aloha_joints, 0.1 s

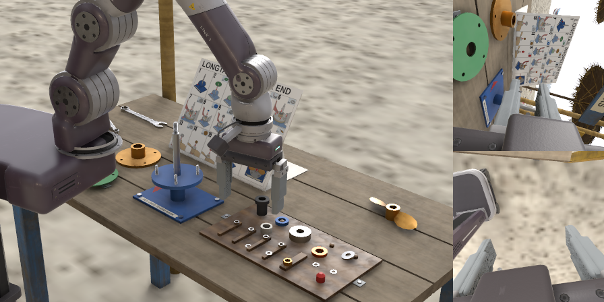R joints 89 22 3 116 0 39 -89, 68 -546 338, 0 0 -100, 0 -100 0, 94. L joints 45 53 60 80 -73 -81 77, 414 248 156, 85 -48 -22, 19 -11 98, 24. Torso joints 858. Base. Camera -916 -1068 945, 78 46 -42, 50 -87 0
[0.791, 0.919, 1.041, 1.405, -1.266, -1.414, 1.347, 0.25, 1.549, 0.390, 0.047, 2.017, 0.000, 0.689, -1.549, 1.00, 0.858, 0.000, 0.000, 0.000]

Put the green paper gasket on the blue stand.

[0.793, 0.992, 1.027, 1.342, -1.268, -1.413, 1.350, 0.25, 1.548, 0.388, 0.047, 2.019, -0.001, 0.688, -1.548, 1.00, 0.857, 0.000, 0.000, 0.000]
